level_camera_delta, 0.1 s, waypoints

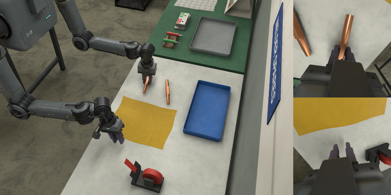R -134 1067 732, 24 97 -9, 91 -26 -34, 24. L -3 1103 1150, 0 100 1, -98 0 21, 23. Base. Camera 1976, 0 73 68, 100 1 0

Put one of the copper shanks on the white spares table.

R501499500500501500500 L492469482500500501477 B500500500
